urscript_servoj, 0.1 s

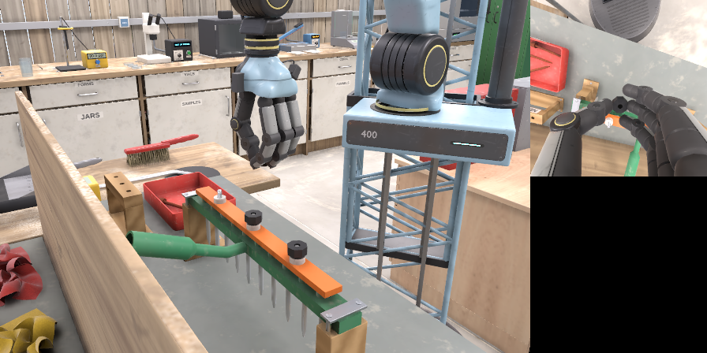R joints 26 8 -1 133 0 39 -96, 453 -196 222, 0 0 -100, 35 94 0, 21, tips 0 -21 175, 30 15 176, 0 24 179, -30 12 176. Torso joints 524. Camera 1210 144 495, -85 -38 -36, -40 92 -1
servoj([0.4474, 0.1454, -0.0156, 2.3184, 0.0019, 0.6732, -1.6780])
rq_move(219)
set_thumb([0.000, -0.021, 0.175])
set_index([0.030, 0.015, 0.176])
set_middle([0.000, 0.024, 0.179])
set_ring([-0.030, 0.012, 0.176])
set_torso([0.524])

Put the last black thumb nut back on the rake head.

servoj([0.4931, 0.1641, 0.0316, 2.2599, -0.0035, 0.7169, -2.0524])
rq_move(244)
set_thumb([0.000, -0.013, 0.172])
set_middle([0.000, 0.011, 0.175])
set_ring([-0.030, 0.013, 0.176])
